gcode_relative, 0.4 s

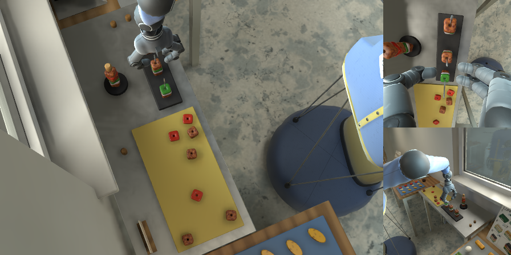R 736 -255 136, 1 0 -100, -97 -25 -1, 41, tips 0 -32 158, 15 31 160, -15 31 161. Base. Camera 717 324 1342, -4 -28 -96, -99 15 0

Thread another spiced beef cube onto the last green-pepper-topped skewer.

G91 G1 X-20.0 Y89.6 Z-9.4 A-0.1 B0.0 C-4.6 S41.0
